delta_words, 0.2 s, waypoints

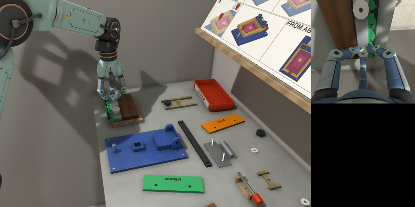R -159 474 810, 0 100 0, -96 0 29, 20, tips 0 -18 146, 16 9 146, -16 9 146. Base. Camera 523, 0 53 85, 100 0 0

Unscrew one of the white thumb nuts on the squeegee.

R up 1 ccw 28 close 15t500512494i485491492m515491492 B500500500
